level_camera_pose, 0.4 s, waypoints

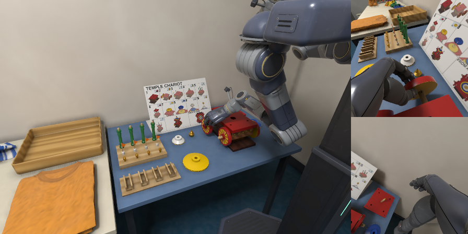R 401 149 1093, 0 100 0, -35 0 94, 96, tips 15 -12 123, 21 106 124, 4 106 125, -13 107 122, -28 104 102. L 182 561 919, -21 87 45, 93 3 37, 10, tips 15 -33 124, 24 -58 125, 6 -58 126, -11 -43 56, -22 -41 51. Base. Camera 625, -1 49 87, 100 2 0
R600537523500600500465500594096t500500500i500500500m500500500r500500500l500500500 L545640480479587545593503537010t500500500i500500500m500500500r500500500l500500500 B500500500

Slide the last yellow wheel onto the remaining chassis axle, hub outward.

L547641481480587545593503537000t502477492i498512495m499512495l501501501
